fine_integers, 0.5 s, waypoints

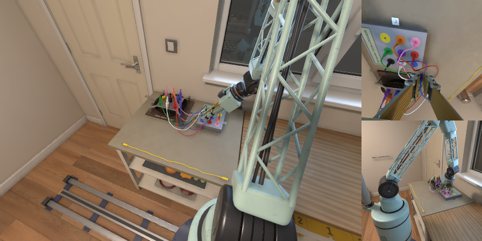R 537 -328 920, 45 35 -82, -60 80 1, 10. Base. Camera 49 166 1560, 60 -38 -71, -54 -84 0
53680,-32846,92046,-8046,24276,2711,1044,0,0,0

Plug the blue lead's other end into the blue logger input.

55327,-35093,89046,-8024,24277,2675,45,-39,-25,1
